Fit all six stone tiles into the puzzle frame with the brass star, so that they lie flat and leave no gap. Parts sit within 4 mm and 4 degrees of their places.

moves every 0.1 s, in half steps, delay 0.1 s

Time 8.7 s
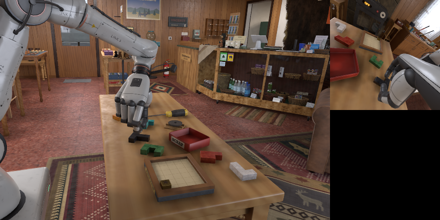C518 R480584441499600500479500402010t524544655i525590657m509562605r486557594l470555585e419487404

R496526495
R499522498
R502516499
R504512499t500503500i500497500
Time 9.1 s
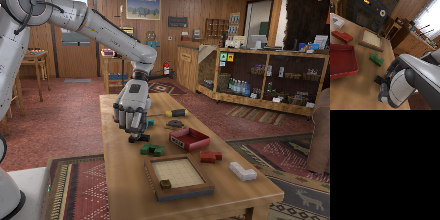C518 R479588440499600500479499402010t524544655i525590657m509562605r486557594l470555585e419487404

Rt500505500i500495500
R502506499i500495500
Rt500498500i500495500
Rt500498500i500499500
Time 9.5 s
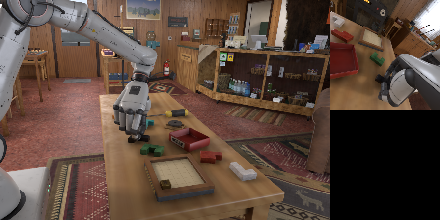C518 R479589440499600500478500402005t524547655i525585657m509562605r486557594l470555585e420488405

Rt501502498i501497498m500500499r500500498l500500498
Rm500500497r500501496l500500497
Rt500504499i500496499m500500496l501501497
Rr500501497l501501498
